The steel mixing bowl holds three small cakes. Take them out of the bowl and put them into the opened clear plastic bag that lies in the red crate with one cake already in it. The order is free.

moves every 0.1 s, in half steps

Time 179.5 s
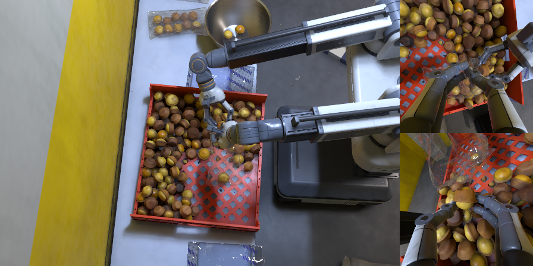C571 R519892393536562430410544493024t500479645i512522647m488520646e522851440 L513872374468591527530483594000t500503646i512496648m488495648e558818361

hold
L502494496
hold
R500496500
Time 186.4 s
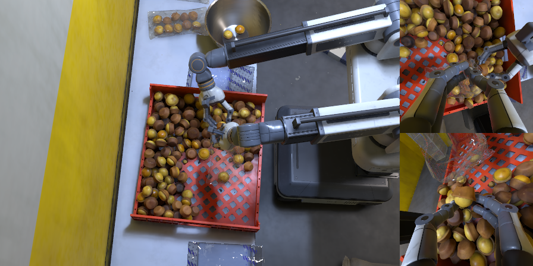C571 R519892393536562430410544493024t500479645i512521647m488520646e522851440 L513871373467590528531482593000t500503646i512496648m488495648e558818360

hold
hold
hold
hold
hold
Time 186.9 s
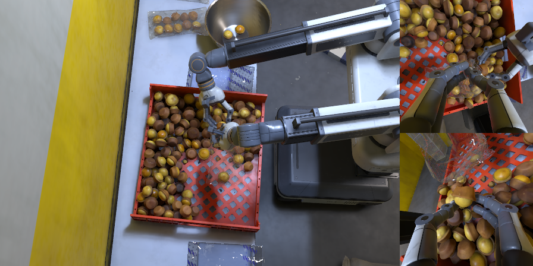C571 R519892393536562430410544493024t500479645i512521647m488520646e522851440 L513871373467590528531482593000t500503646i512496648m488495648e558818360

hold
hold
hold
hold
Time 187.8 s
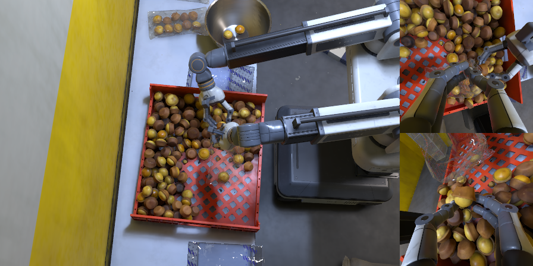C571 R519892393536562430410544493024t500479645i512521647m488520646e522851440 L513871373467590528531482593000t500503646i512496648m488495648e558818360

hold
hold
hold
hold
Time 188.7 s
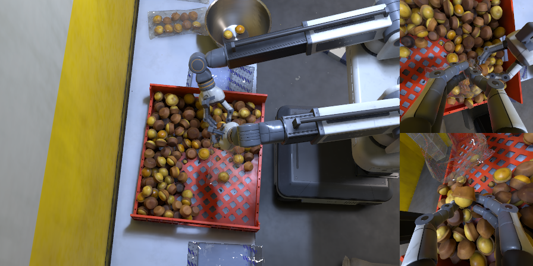C571 R519892393536562430410544493024t500479645i512521647m488520646e522851440 L513871373467590528531482593000t500503646i512496648m488495648e558818360

hold
hold
hold
hold
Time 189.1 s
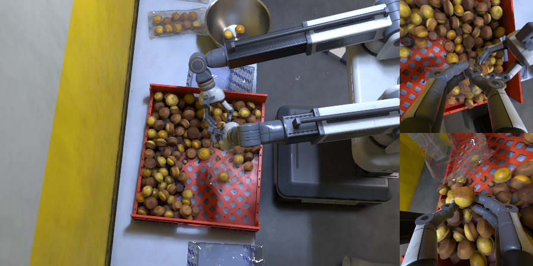C571 R519892393536562430410544493024t500479645i512521647m488520646e522851440 L513871373467590528531482593000t500503646i512496648m488495648e558818360

hold
hold
hold
hold
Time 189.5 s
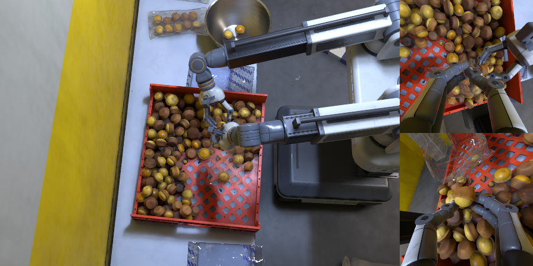C571 R519892393536562430410544493024t500479645i512521647m488520646e522851440 L513871373467590528531482593000t500503646i512496648m488495648e558818360

hold
hold
hold
hold
hold
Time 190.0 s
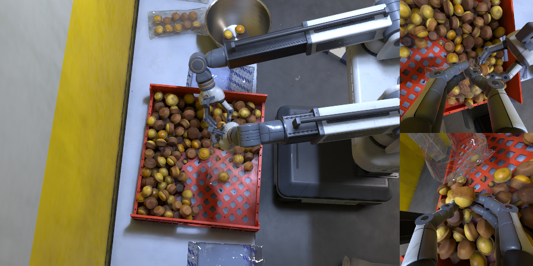C571 R519892393536562430410544493024t500479645i512521647m488520646e522851440 L513871373467590528531482593000t500503646i512496648m488495648e558818360

hold
hold
hold
hold
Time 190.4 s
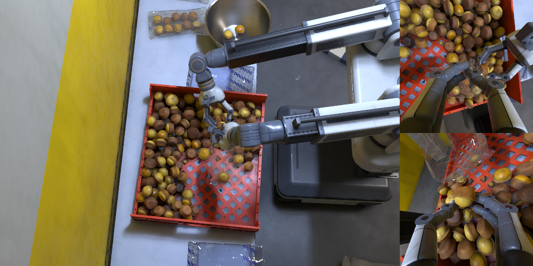C571 R519892393536562430410544493024t500479645i512521647m488520646e522851440 L513871373467590528531482593000t500503646i512496648m488495648e558818360

hold
hold
hold
hold
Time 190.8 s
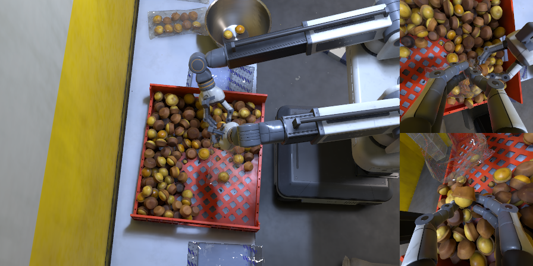C571 R519892393536562430410544493024t500479645i512521647m488520646e522851440 L513871373467590528531482593000t500503646i512496648m488495648e558818360

hold
hold
hold
hold
hold
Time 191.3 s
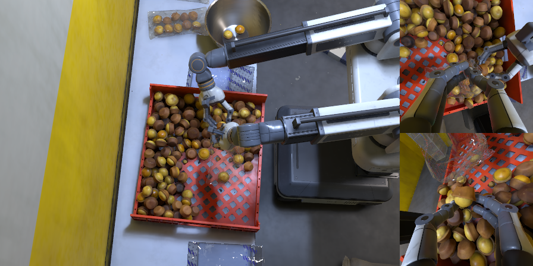C571 R519892393536562430410544493024t500479645i512521647m488520646e522851440 L513871373467590528531482593000t500503646i512496648m488495648e558818360

hold
hold
hold
hold
hold
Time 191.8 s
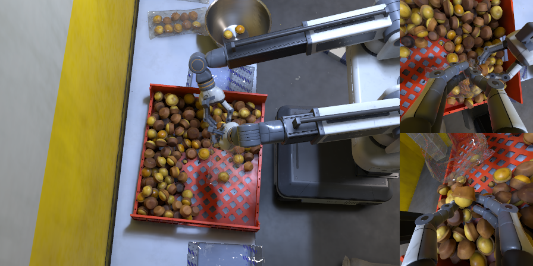C571 R519892393536562430410544493024t500479645i512521647m488520646e522851440 L513871373467590528531482593000t500503646i512496648m488495648e558818360

hold
hold
hold
hold
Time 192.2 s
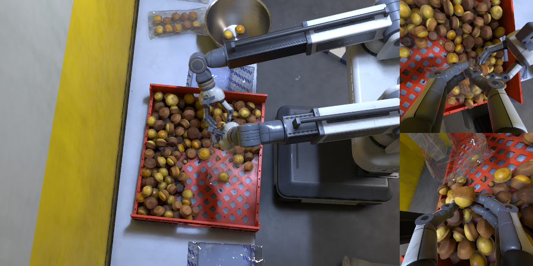C571 R519892393536562430410544493024t500479645i512521647m488520646e522851440 L513871373467590528531482593000t500503646i512496648m488495648e558818360

hold
hold
hold
hold
hold
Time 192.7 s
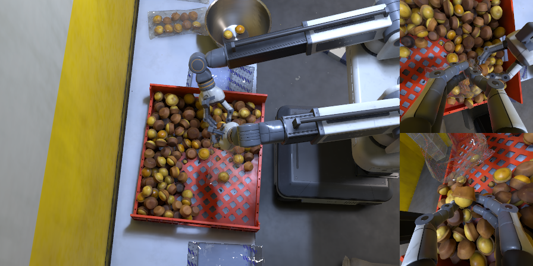C571 R519892393536562430410544493024t500479645i512521647m488520646e522851440 L513871373467590528531482593000t500503646i512496648m488495648e558818360

hold
hold
hold
hold
hold
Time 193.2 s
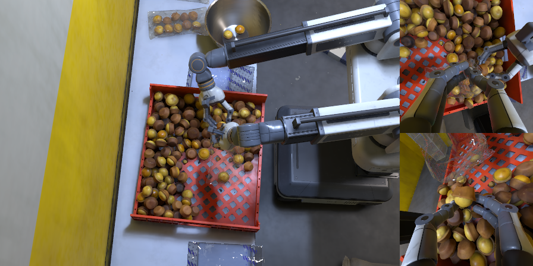C571 R519892393536562430410544493024t500479645i512521647m488520646e522851440 L513871373467590528531482593000t500503646i512496648m488495648e558818360

hold
hold
hold
hold
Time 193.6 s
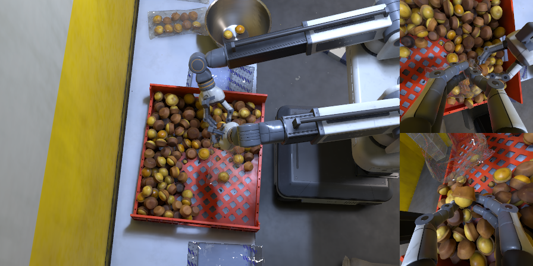C571 R519892393536562430410544493024t500479645i512521647m488520646e522851440 L513871373467590528531482593000t500503646i512496648m488495648e558818360

hold
hold
hold
hold
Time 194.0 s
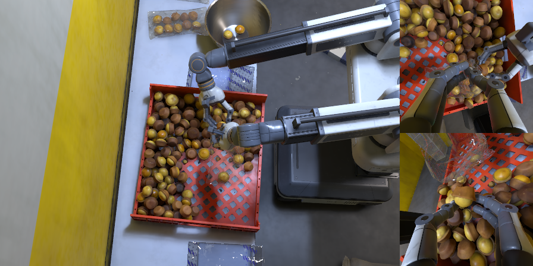C571 R519892393536562430410544493024t500479645i512521647m488520646e522851440 L513871373467590528531482593000t500503646i512496648m488495648e558818360

hold
hold
hold
hold
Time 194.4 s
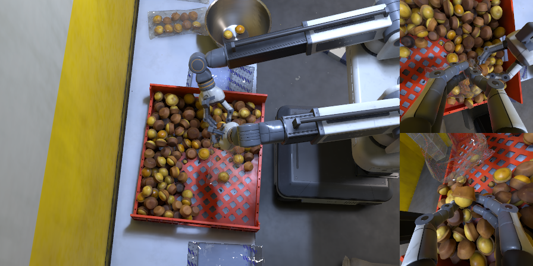C571 R519892393536562430410544493024t500479645i512521647m488520646e522851440 L513871373467590528531482593000t500503646i512496648m488495648e558818360

hold
hold
hold
hold
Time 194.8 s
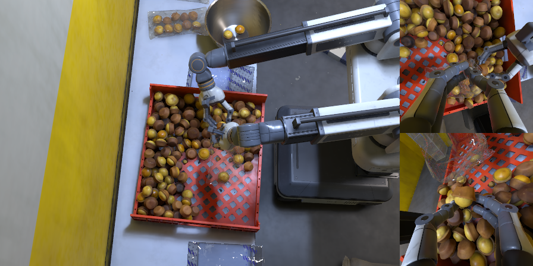C571 R519892393536562430410544493024t500479645i512521647m488520646e522851440 L513871373467590528531482593000t500503646i512496648m488495648e558818360

hold
hold
hold
hold
hold
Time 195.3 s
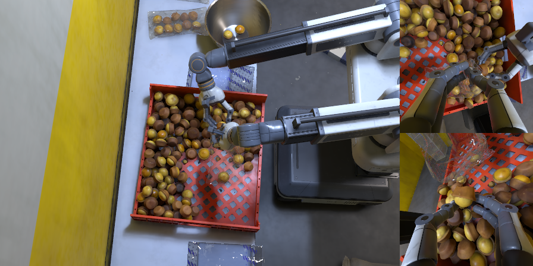C571 R519892393536562430410544493024t500479645i512521647m488520646e522851440 L513871373467590528531482593000t500503646i512496648m488495648e558818360

hold
hold
hold
R502484514500500504500
R500470530501500507500
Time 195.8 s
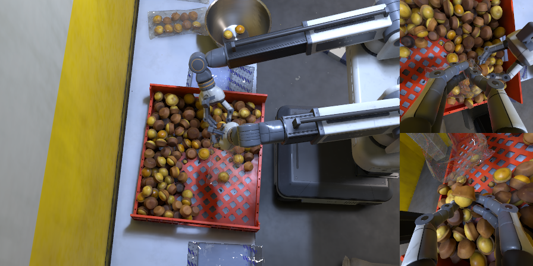C571 R519891394535562430410543493024t500479645i512521647m488520646e522850441 L513871373467590528531482593000t500503646i512496648m488495648e558818360

R500452547499500511500
R499442558499500515500
R502438573500500518500t500498500i500501500m500502500
R507442585500500518500
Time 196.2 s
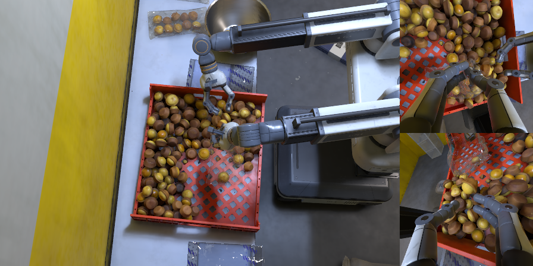C571 R519880407528565430406533493024t500479645i512521647m488520646e527839451 L513871373467590528531482593000t500503646i512496648m488495648e558818360

R515452596501500516500t500498500
R522464600501500516500
R526476602499500515500
R530484602500498513500
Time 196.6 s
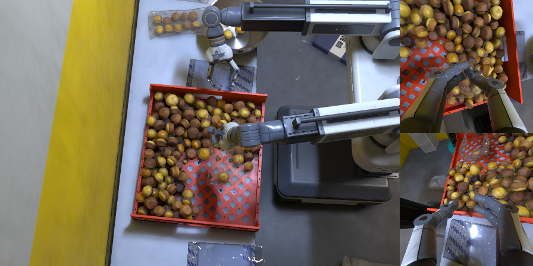C571 R522873427520568429403522493027t500477645i512522647m488522646e535831469 L513871373467590528531482593000t500503646i512496648m488495648e558818360

R530486602501498512500
R530488602501500512500
R531488604500500513500
R531488604500498513500
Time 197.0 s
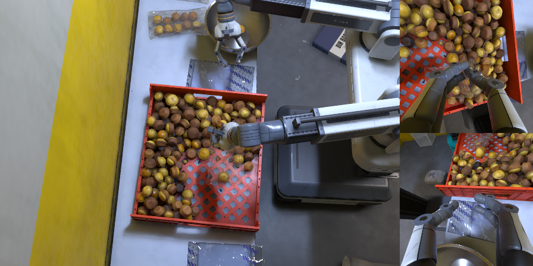C571 R528871447514569429401513493027t500477645i512522647m488522646e545828487 L513871373467590528531482593000t500503646i512496648m488495648e558818360

R532490603501498512500
R530496602501500512500 L502498501
R531510600501500512500
R531526595500498509500
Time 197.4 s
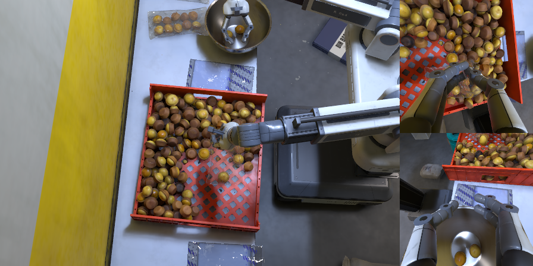C571 R535871471507570429400503493028t500477645i512522647m488522646e554828505 L513871373467590528531482593000t500503646i512496648m488495648e558818360

R529548583500498504500
R524570571501500503500
R520584558504498502500
R516588547506496501500
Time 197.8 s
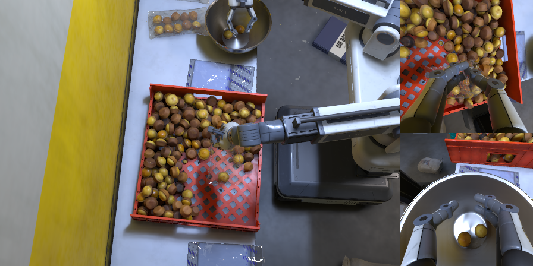C571 R539882486505570429400500493028t500477645i512522647m488522646e558839518 L513871373467590528531482593000t500503646i512496648m488495648e558818360

R509584530514490503500
R505576516523486503500
R503552504531486505500
R500530500537488508500
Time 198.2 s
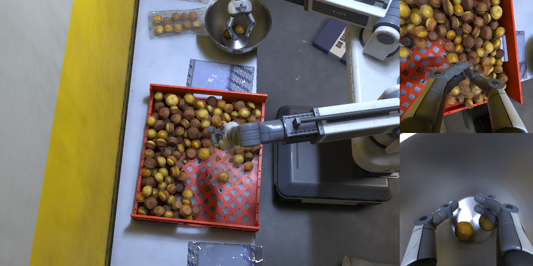C571 R541900492509578438401500485028t500477645i512522647m488522646e557848516 L513871373467590528531482594000t500503646i512496648m488495648e558818360

R501516498538488509500
R501512498538490509500
R501510498537490511500
R502510496537490511500
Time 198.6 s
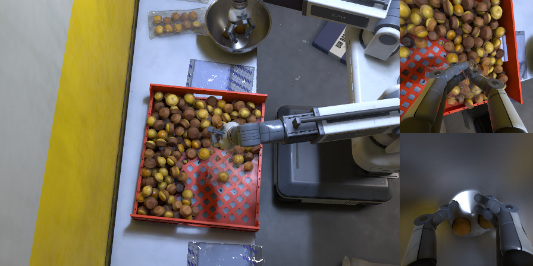C571 R541905492507593465403498476028t500477645i512522647m488522646e559845504 L513871373467590528531482594000t500503646i512496648m488495648e558818360

R502510496534490509500
R501510498530492507500
R503508499524494506500
R503504499518494505500
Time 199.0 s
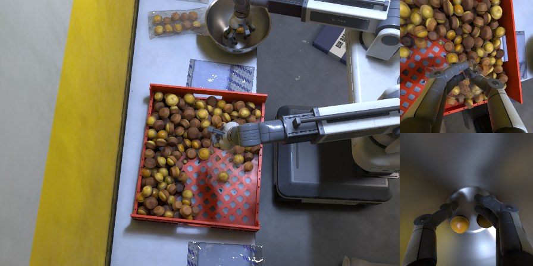C571 R541908492504599487405500470028t500477645i512522647m488522646e562844493 L513871373467590528531482594000t500503646i512496648m488495648e558818360

R503502499510496503500
hold
R500498500
hold
